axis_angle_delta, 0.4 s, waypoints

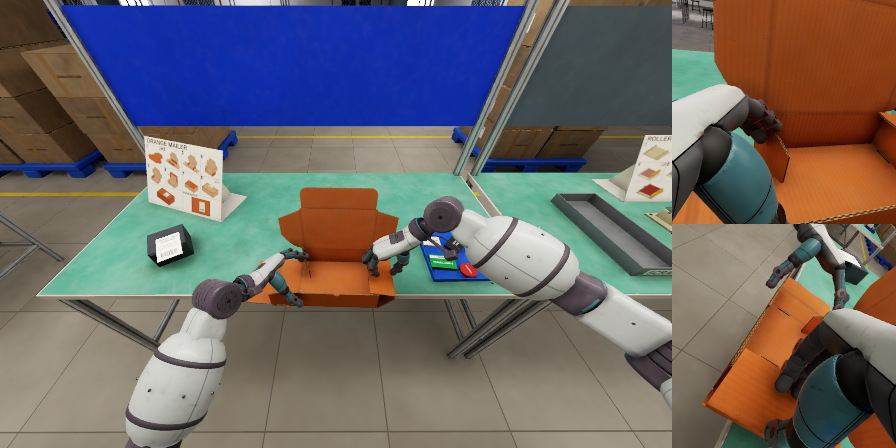R 556 -150 100, 1 -1 -100, 2 100 -1, 33, tips 21 30 153, 29 81 153, 6 85 154. L 549 110 67, 9 -67 -74, -99 0 -12, 119, tips 22 19 149, 32 -137 150, 6 -135 151. Base. Head 0 45. Camera 167 1 691, 71 0 -71, 0 -100 0

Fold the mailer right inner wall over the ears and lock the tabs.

right position: -0.7 -1.0 0.8; rotation: 0.85 -0.39 -0.35 12.0; gripper: 5.1; thumb: 0.0 -0.5 0.0; index: 0.0 1.8 0.3; middle: 0.0 0.9 0.1
left position: 0.2 -0.1 -0.5; rotation: 0.10 0.99 -0.08 1.0; thumb: 0.0 -0.5 0.1; index: -0.2 0.5 0.2; middle: 0.0 0.1 0.1
base: 0.0 0.0 0.0
